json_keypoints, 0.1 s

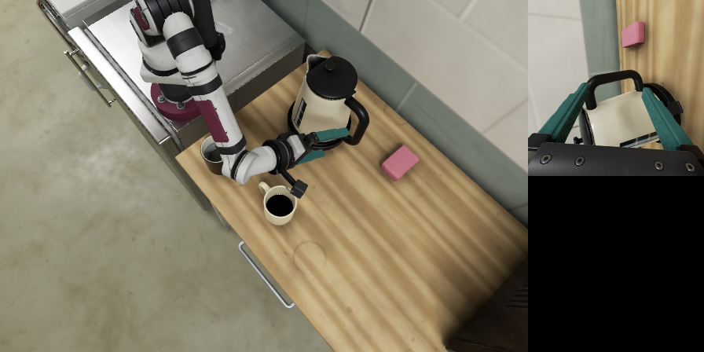R 214 413 181, -46 76 -47, 20 -42 -88, 80. Camera 549 292 864, -34 -3 -94, -8 100 0
{"arm": {"points": [269.1, 322.3, 236.8, 204.1, 434.2, 224.8, 224.0, 391.9, 136.8]}}

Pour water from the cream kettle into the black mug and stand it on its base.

{"done": true}
